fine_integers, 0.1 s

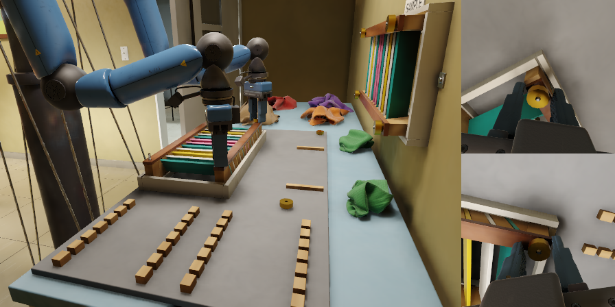R 457 -123 99, 0 0 -100, 41 -91 0, 36. L 457 295 99, 0 0 -100, 78 -63 0, 36. Base. Camera 667 -728 328, -28 90 -32, 96 28 -3
45678,-12288,9928,-30707,-6558,-28,3574,45684,29524,9949,-28358,-13511,0,3598,0,0,0

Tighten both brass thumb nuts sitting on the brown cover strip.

45694,-12294,9922,-30665,-6761,-25,0,45702,29527,9918,-26125,-17440,4,0,16,-1,0
